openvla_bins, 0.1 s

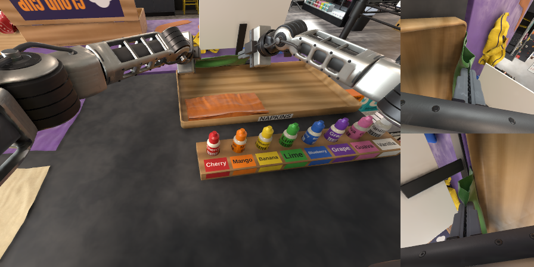R 154 -288 629, -36 -18 91, 8 97 23, 2. L -29 -263 614, 17 -24 96, -7 -97 -23, 2. Base. Head -8 48. Camera 366, 0 -67 -74

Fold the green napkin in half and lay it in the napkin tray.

128 131 128 125 129 127 0 128 130 128 124 128 128 0 128 128 128 128 128
